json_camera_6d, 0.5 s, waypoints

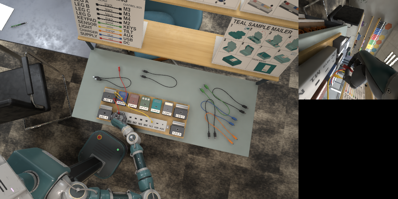R -192 77 1191, 0 -81 59, -100 0 0, 0, tips 20 36 106, 19 56 108, 7 45 63, -10 43 55, -22 42 51. Base. Camera 2155, -1 -16 -99
{"arm": {"position": [-0.192, 0.077, 1.191], "rotation": [0.003, 0.587, 0.810, -1.000, 0.004, 0.000], "gripper": 0.000, "thumb": [0.020, 0.036, 0.106], "index": [0.019, 0.056, 0.108], "middle": [0.007, 0.045, 0.063], "ring": [-0.010, 0.043, 0.055], "little": [-0.022, 0.042, 0.051]}, "base": [0.000, 0.000, 0.000]}

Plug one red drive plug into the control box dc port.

{"arm": {"position": [-0.195, 0.079, 1.190], "rotation": [0.121, 0.533, 0.837, -0.992, 0.030, 0.124], "gripper": 0.000, "thumb": [0.020, 0.047, 0.101], "index": [0.021, 0.045, 0.101], "middle": [0.007, 0.045, 0.063], "ring": [-0.010, 0.043, 0.055], "little": [-0.022, 0.042, 0.051]}, "base": [0.000, 0.000, 0.000]}
